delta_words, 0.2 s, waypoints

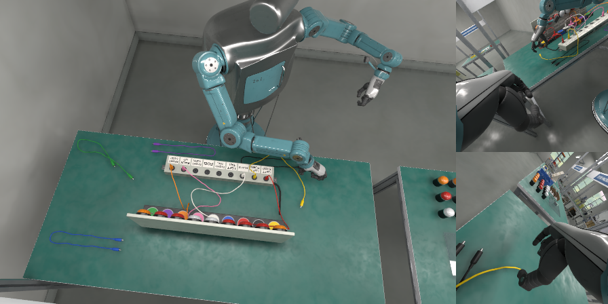R 415 1191 428, -2 100 -8, 95 0 -31, 42, tips 15 8 118, 15 86 118, 6 43 74. L 660 1105 786, -26 97 4, 18 0 98, 10, tips 17 -29 106, 17 -65 108, 6 -43 74. Base. Camera 1293, 3 91 41, 100 -3 0

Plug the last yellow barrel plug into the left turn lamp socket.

R left 23 up 4 near 2 close 13t502511488i501489489m500500500 L left 7 down 2 near 17 ccw 3 open 1t500501500i500500500m500500500 B500500500
